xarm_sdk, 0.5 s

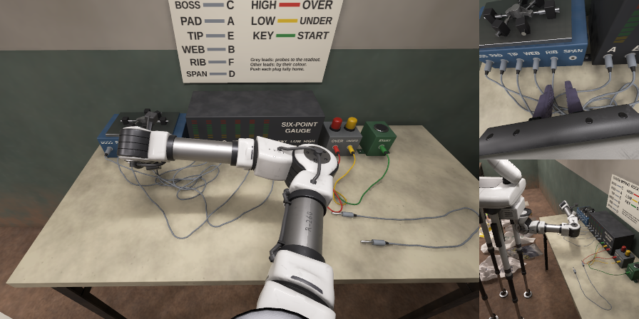R 642 425 885, 57 34 -75, 53 -85 1, 22. Base. Head 20 44. Camera 248 28 1353, 68 24 -69, 34 -94 0
arm.set_servo_cartesian([641.7, 424.8, 884.9, 179.0, -41.4, 32.6])
arm.set_gripper_position(174)
base.move(0.0, 0.0, 0.0)
head.move(19.6, 43.6)

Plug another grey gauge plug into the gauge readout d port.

arm.set_servo_cartesian([649.1, 296.9, 882.0, 178.8, -40.9, 44.7])
